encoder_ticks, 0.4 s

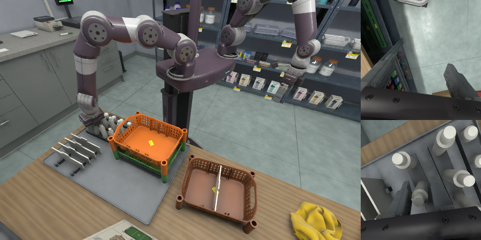R joints 110 62 9 93 -67 17 -52, -146 -586 67, -31 -5 -95, -13 99 -1, 38. L joints -5 18 25 102 0 34 5, 423 158 253, 0 0 -100, 0 100 0, 94. Torso joints 836. Base. Camera 567 -671 680, -52 51 -68, 67 74 5
3294,2755,2153,3103,1284,2246,1456,38,1995,2257,2334,3213,2048,2437,2101,94,836,0,0,2048

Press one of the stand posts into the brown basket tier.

3293,2756,2153,3102,1286,2246,1455,0,1995,2257,2334,3213,2047,2437,2102,94,836,0,0,2048
